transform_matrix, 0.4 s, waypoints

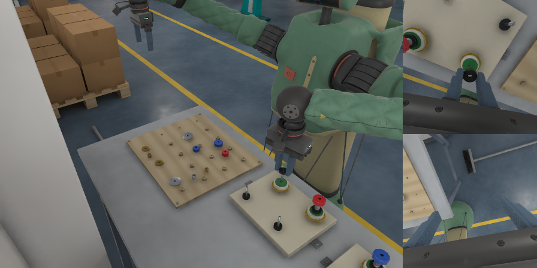R 645 -367 1091, 0 0 -100, 0 -100 0, 110. L 546 341 918, 0 0 -100, 24 -97 0, 24. Camera 1049 764 1497, -40 -70 -59, -86 52 -3
right matrix: 1.000 -0.001 0.000 0.645 -0.001 -1.000 0.001 -0.367 0.000 -0.001 -1.000 1.091; gripper: 0.110
left matrix: 0.971 0.241 0.000 0.546 0.241 -0.971 0.003 0.341 0.000 -0.003 -1.000 0.918; gripper: 0.024

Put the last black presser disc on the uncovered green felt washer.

right matrix: 1.000 -0.001 0.000 0.645 -0.001 -1.000 0.002 -0.367 0.000 -0.002 -1.000 1.091
left matrix: 0.972 -0.237 -0.001 0.547 -0.237 -0.972 0.003 0.341 -0.002 -0.003 -1.000 0.899; gripper: 0.020
